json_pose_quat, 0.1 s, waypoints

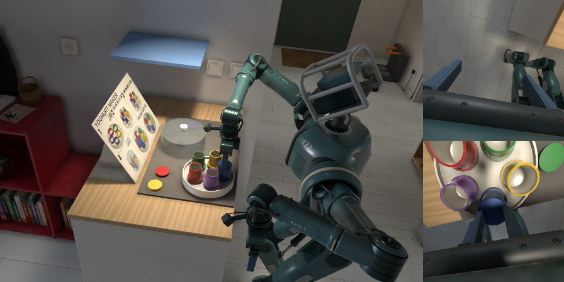R 387 -37 126, 1 0 -100, -2 -100 0, 34. L 274 396 176, 0 0 -100, 0 -100 0, 110. Base. Camera 370 1082 1065, 5 -80 -60, -99 -12 7
{"right": {"position": [0.387, -0.037, 0.126], "rotation": [0.002, 1.000, -0.010, 0.004], "gripper": 0.034}, "left": {"position": [0.274, 0.396, 0.176], "rotation": [0.000, 1.000, 0.000, -0.001], "gripper": 0.110}, "base": [0.000, 0.000, 0.000]}

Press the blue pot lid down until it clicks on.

{"right": {"position": [0.392, -0.053, 0.140], "rotation": [0.000, 0.998, -0.057, 0.005], "gripper": 0.071}, "left": {"position": [0.273, 0.396, 0.177]}}
